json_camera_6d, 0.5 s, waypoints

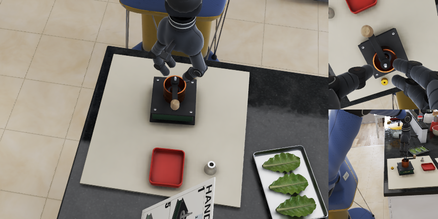R 33 -98 1154, -3 51 86, -85 -47 25, 31, tips 0 -27 177, 15 25 178, -15 26 178. Camera 1122, 2 -51 -86
{"arm": {"position": [0.033, -0.098, 1.154], "rotation": [-0.529, 0.722, -0.445, -0.848, -0.466, 0.253], "gripper": 0.031, "thumb": [0.000, -0.027, 0.177], "index": [0.015, 0.025, 0.178], "middle": [-0.015, 0.026, 0.178]}}

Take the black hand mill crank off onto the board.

{"arm": {"position": [0.033, -0.095, 1.160], "rotation": [-0.507, 0.732, -0.455, -0.861, -0.447, 0.241], "gripper": 0.021, "thumb": [0.000, -0.021, 0.176], "index": [0.015, 0.021, 0.178], "middle": [-0.015, 0.021, 0.177]}}
